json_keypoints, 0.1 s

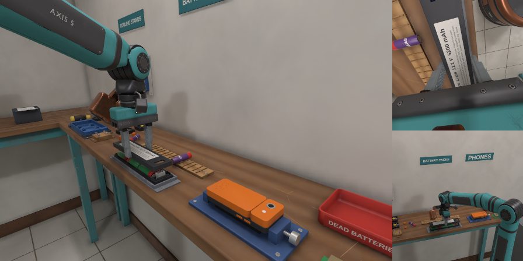R 485 310 57, 0 0 -100, -98 -19 0, 51. Camera 343 -256 271, 48 83 -28, 86 -51 -4
{"arm": {"points": [485.5, 310.5, 177.1, 520.2, 316.9, 57.0, 450.4, 303.5, 57.2]}}

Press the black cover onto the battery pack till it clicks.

{"arm": {"points": [485.2, 310.8, 173.7, 515.1, 316.3, 53.6, 455.1, 304.8, 53.7]}}
